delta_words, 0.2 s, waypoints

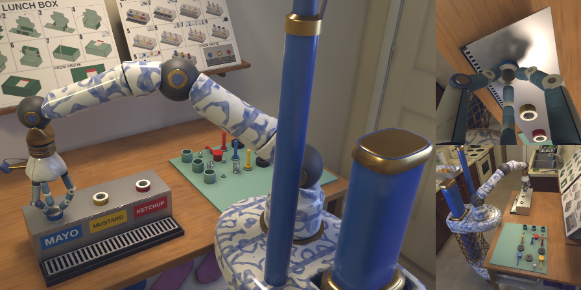R -399 645 870, 0 100 -1, 35 1 94, 25, tips 0 -21 147, 17 10 147, -18 10 146. Base. Camera 790, 1 47 88, 100 -2 0

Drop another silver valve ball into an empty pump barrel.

R up 12 away 1 open 1t500500500i500500500m500500500 B500500500
